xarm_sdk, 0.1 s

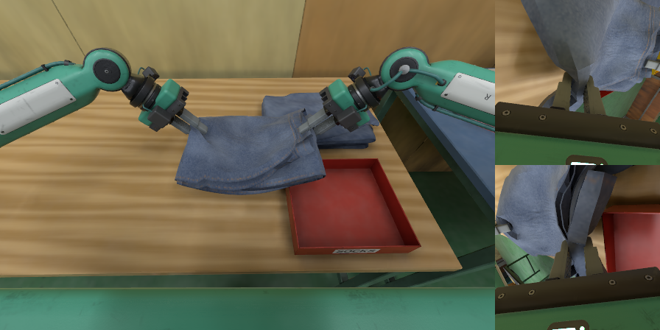R 516 -147 970, 1 67 -74, -1 -74 -67, 18. L 518 116 969, 0 -66 -75, 0 -75 66, 17. Base. Head 0 52. Camera 131 -2 1335, 61 0 -79, 0 -100 0
right.set_servo_cartesian([516.0, -146.8, 970.2, -138.1, 0.0, -0.5])
right.set_gripper_position(137)
left.set_servo_cartesian([518.1, 115.5, 969.3, 138.4, 0.3, -0.1])
left.set_gripper_position(130)
base.move(0.0, 0.0, 0.0)
head.move(-0.1, 52.0)

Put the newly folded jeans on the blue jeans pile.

right.set_servo_cartesian([515.3, -147.0, 971.5, -138.1, -0.1, -0.5])
right.set_gripper_position(73)
left.set_servo_cartesian([517.4, 116.6, 970.6, 138.2, 0.3, -0.1])
left.set_gripper_position(75)
base.move(0.1, -46.6, 0.0)
head.move(-0.2, 52.0)
